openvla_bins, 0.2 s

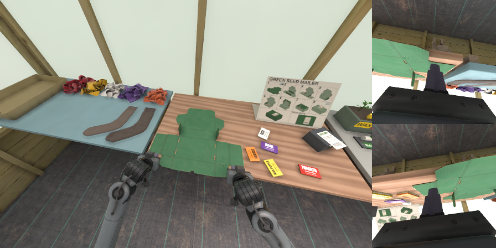R 234 223 631, 14 -2 99, -98 -11 14, 0. L -163 176 696, 12 -2 99, -98 -17 12, 0. Base. Camera 672, 0 -68 -74

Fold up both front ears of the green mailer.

131 130 127 128 128 127 1 128 128 128 128 128 128 0 128 128 128
